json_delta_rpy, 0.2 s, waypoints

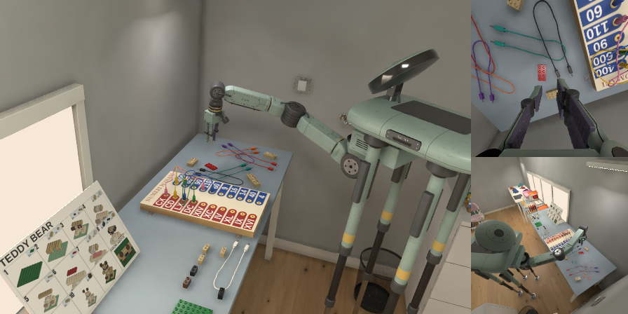R 816 332 961, 8 2 -100, -17 98 0, 26. Base. Camera -531 1322 1749, 67 -57 -47, -62 -78 7

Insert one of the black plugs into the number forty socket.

{"arm": {"position": {"x": 4.5, "y": 21.9, "z": -50.0}, "rotation": {"roll": 1.0, "pitch": -5.6, "yaw": 17.2}}, "base": {"forward": 0.1, "left": -0.2, "turn_left": 0.0}}
